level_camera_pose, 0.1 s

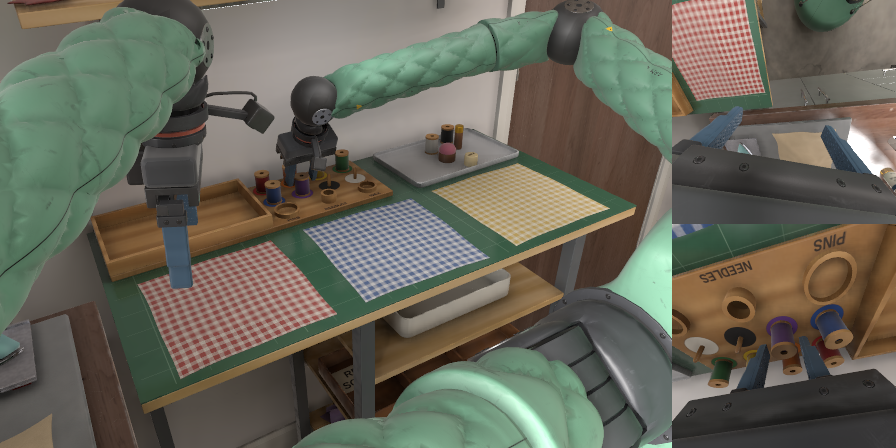R -92 524 1057, -20 91 37, -88 0 -47, 42. L -173 322 500, -8 100 -1, 17 0 -99, 110. Base. Camera 574, -2 52 85, 100 4 0
R477631514480591537412500453042 L457580375492600499517500401110 B500500500

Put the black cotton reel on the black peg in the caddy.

R478624514
